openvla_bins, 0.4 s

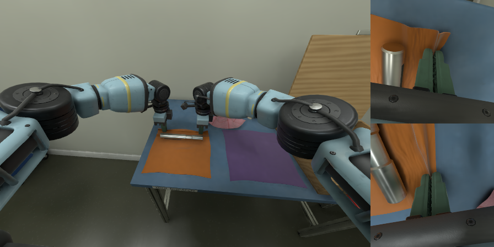R 77 38 612, 1 74 68, 9 -68 73, 2. L -104 28 622, 0 74 67, 10 -67 74, 2. Base. Head 5 42. Camera 450, 0 -74 -67

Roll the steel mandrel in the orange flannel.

128 128 126 128 128 128 0 128 127 127 128 128 128 0 128 128 128 128 128
